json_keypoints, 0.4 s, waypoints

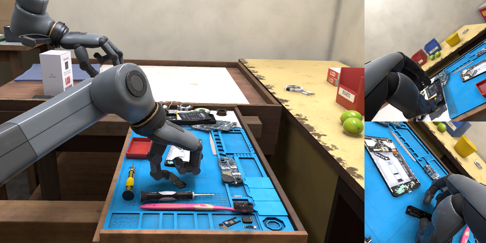R 687 -208 10, 0 0 -100, 100 -5 0, 14, tips 17 25 107, 26 67 108, 6 44 75, -13 40 67. L 626 94 153, 44 -15 -88, -84 28 -47, 28, tips 17 -24 124, 26 -69 125, 6 -69 125, -13 -40 67. Camera 451 -746 353, 39 85 -36, 91 -40 3
{"right": {"points": [687.0, -208.4, 129.8, 670.2, -207.2, 9.8, 704.0, -209.0, 9.8], "thumb": [17.2, 25.2, 107.5], "index": [25.8, 67.4, 108.5], "middle": [5.6, 43.7, 75.1], "ring": [-13.1, 40.3, 67.1]}, "left": {"points": [572.5, 111.8, 259.4, 605.6, 100.6, 142.1, 646.2, 87.2, 164.8], "thumb": [16.9, -24.2, 124.0], "index": [25.6, -69.4, 125.0], "middle": [5.6, -68.9, 124.7], "ring": [-13.1, -40.5, 66.8]}}

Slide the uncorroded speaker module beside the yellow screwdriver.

{"right": {"points": [687.2, -208.6, 123.1, 670.8, -207.4, 3.0, 704.3, -209.2, 3.1], "thumb": [17.1, 25.1, 107.5], "index": [25.8, 67.5, 108.5], "middle": [5.6, 43.7, 75.4], "ring": [-13.1, 40.3, 67.2]}, "left": {"points": [572.5, 112.1, 259.3, 605.5, 100.9, 142.0, 646.2, 87.5, 164.7], "thumb": [16.8, -24.3, 124.1], "index": [25.6, -69.5, 125.0], "ring": [-13.2, -40.5, 66.9]}}
